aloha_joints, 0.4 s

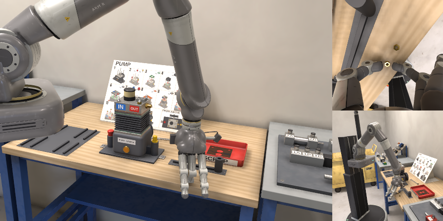R joints 17 52 14 110 -36 26 122, 550 -38 789, -1 0 -100, -31 -95 0, 20, tips 0 -23 158, 30 125 157, 0 21 160, -30 124 157. Torso joints 821. Base. Camera 46 -879 1354, 42 85 -33, 90 -43 4
[0.293, 0.901, 0.249, 1.918, -0.634, 0.455, 2.126, 0.13, 0.000, -0.023, 0.158, 0.030, 0.125, 0.157, 0.000, 0.021, 0.160, -0.030, 0.124, 0.157, 0.821, 0.000, 0.000, 0.000]

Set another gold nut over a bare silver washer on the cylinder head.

[0.288, 0.907, 0.244, 1.916, -0.633, 0.447, 2.131, 0.10, 0.000, -0.019, 0.158, 0.030, 0.125, 0.157, 0.000, 0.017, 0.160, -0.030, 0.124, 0.157, 0.821, 0.000, 0.000, 0.000]
